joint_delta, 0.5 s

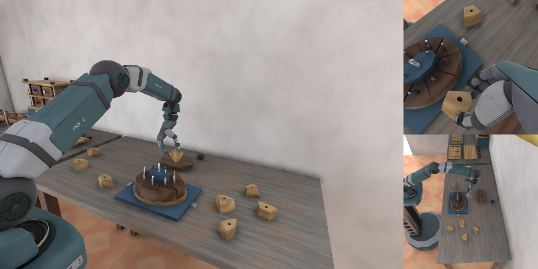R joints 0 52 59 80 -88, 634 -29 139, -17 -60 -78, -10 80 -60, 36, tips 15 20 124, 24 70 125, 6 72 126. Torso joints 596. Base. Camera -93 -431 514, 88 33 -34, 36 -93 3

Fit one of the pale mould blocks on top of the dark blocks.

R455454570601221485t501516497i499493498m499490497 B500500500
